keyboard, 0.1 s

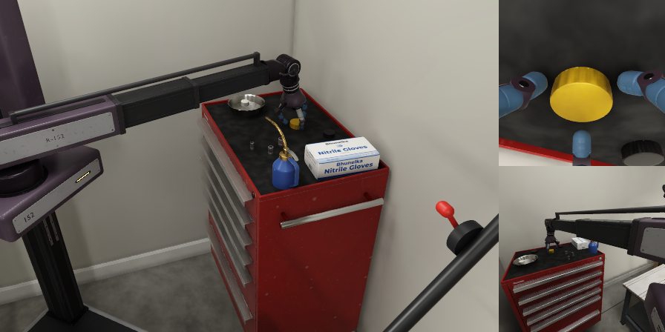R 180 828 1548, 20 96 19, -33 -11 94, 67, tips 0 -41 146, 37 21 146, -36 21 147. Camera 852, 0 56 83, 100 0 0

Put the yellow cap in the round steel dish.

> d1 x22 thumb 0 1 0 index -2 -1 0 middle 2 -1 0
